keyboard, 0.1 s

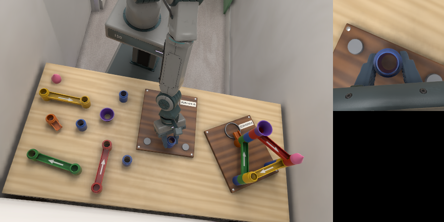R 181 949 246, 19 87 -46, -92 0 -38, 36. Base. Camera 1769, 16 92 37, 99 -17 0

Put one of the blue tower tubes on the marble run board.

> d1 r4 s1 x10
